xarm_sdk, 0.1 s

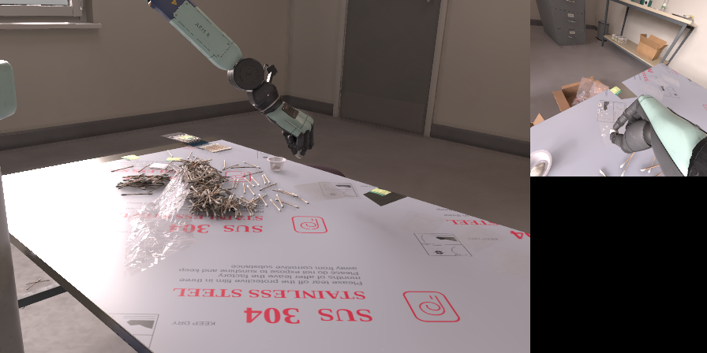R 741 -142 546, 31 15 -94, 45 -89 0, 0, tips 15 36 125, 16 55 126, 7 44 72, -10 40 65, -22 39 58. Camera -220 -987 893, 67 67 -31, 71 -70 3
arm.set_servo_cartesian([741.2, -141.5, 546.3, 179.8, -20.4, 26.7])
arm.set_gripper_position(0)
arm.move_thumb(14.8, 36.1, 124.6)
arm.move_index(16.1, 54.9, 125.7)
arm.move_middle(6.6, 43.7, 72.5)
arm.move_ring(-9.9, 40.0, 65.0)
arm.move_little(-21.7, 38.8, 58.3)

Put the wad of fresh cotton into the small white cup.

arm.set_servo_cartesian([769.3, -79.3, 543.1, 179.7, -20.4, 33.2])
arm.move_thumb(14.9, 37.6, 124.3)
arm.move_index(16.4, 52.7, 125.1)
arm.move_middle(6.6, 43.8, 71.9)
arm.move_ring(-9.9, 40.0, 65.3)
arm.move_little(-21.5, 38.8, 58.4)
